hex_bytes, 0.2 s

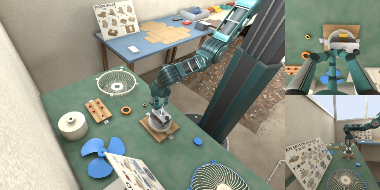R 101 575 528, -1 100 -2, 16 -2 -99, 0, tips 0 -6 153, 7 4 154, -6 4 153. Base. Camera 1479, 3 69 72, 100 -5 0

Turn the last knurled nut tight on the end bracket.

7F080D7A280D812390FFF8007F180F80C8078087EF80F805800800800
